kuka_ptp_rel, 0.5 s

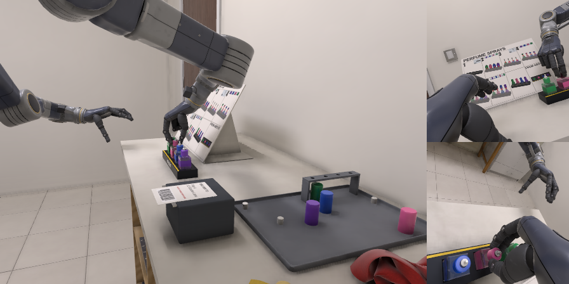R joints 27 69 -86 55 106 -69 -75, 556 -88 920, 0 -1 -100, -6 100 -1, 13, tips 14 34 123, 24 61 125, 6 62 124, -9 40 59, -21 40 54. L joints 16 43 25 35 65 -91 -84, 604 199 929, 16 -73 -66, -57 48 -66, 96, tips 15 12 123, 21 -106 124, 4 -106 125, -13 -107 122, -28 -104 102. Torso joints 655. Base. Camera -263 -584 1149, 89 39 -24, 41 -91 1

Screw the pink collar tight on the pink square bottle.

R: PTP_REL {A1 9.82, A2 1.62, A3 -11.53, A4 22.85, A5 -29.19, A6 23.21, A7 65.07}
R: GRIP(0.0)
R: SET_thumb({thumb_x -0.1, thumb_y -3.8, thumb_z 2.2})
R: SET_index({index_x 0.7, index_y 4.1, index_z 1.7})
R: SET_middle({middle_x -0.4, middle_y 2.7, middle_z 2.0})
R: SET_ring({ring_x -0.9, ring_y 0.9, ring_z -2.6})
R: SET_little({little_x -0.6, little_y 1.9, little_z -2.3})
L: PTP_REL {A1 0.00, A2 0.11, A3 -0.02, A4 -0.08, A5 -0.03, A6 0.04, A7 0.07}
SET_torso({t1 -0.8})
